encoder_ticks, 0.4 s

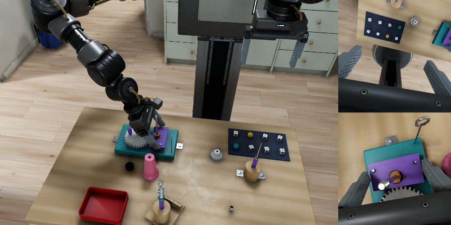R joints 91 48 -119 113 -36 4 -117, 461 -203 833, 1 50 -87, 100 -2 0, 90. L joints 151 3 -137 110 -31 45 -164, 450 84 1140, 0 0 -100, 0 -100 0, 110. Torso joints 714. Base. Camera 1091 -86 1554, -71 -9 -70, -12 99 0
3088,2589,690,3331,1634,2093,711,90,3770,2081,493,3303,1695,2565,179,110,714,0,0,2048

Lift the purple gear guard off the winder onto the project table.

3105,2594,695,3343,1621,2099,724,84,3770,2081,494,3304,1695,2564,180,110,714,0,0,2048
